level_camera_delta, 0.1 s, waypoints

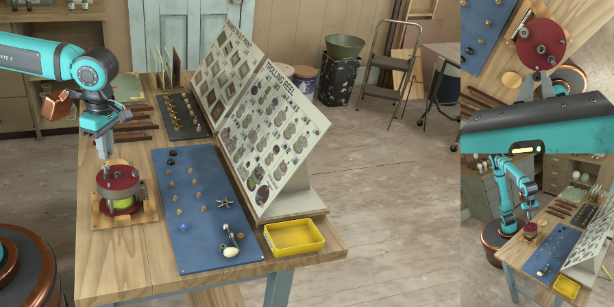R -283 594 894, 0 100 0, -35 0 -94, 16. Camera 742, 3 54 84, 100 -6 0

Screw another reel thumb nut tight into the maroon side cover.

R500505500500501500484
